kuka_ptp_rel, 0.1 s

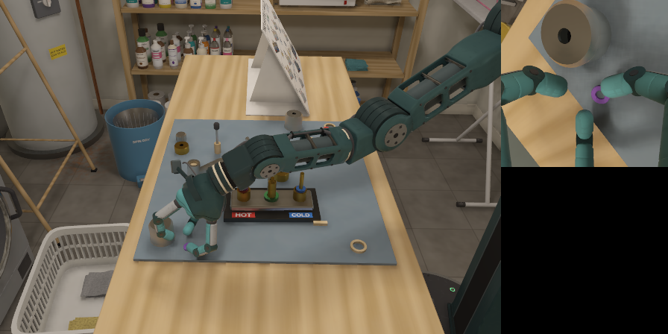R joints -38 57 40 -15 -31 -163, 672 429 29, 38 21 -90, -78 -44 -44, 35, tips 0 -26 137, 22 13 136, -22 13 137. Torso joints 637. Base. Camera 390 1001 680, 19 -78 -60, -97 -25 1

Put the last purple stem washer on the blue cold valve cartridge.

PTP_REL {A1 0.01, A2 -0.13, A3 -0.12, A4 -0.09, A5 0.25, A6 0.11}
GRIP(35.5)
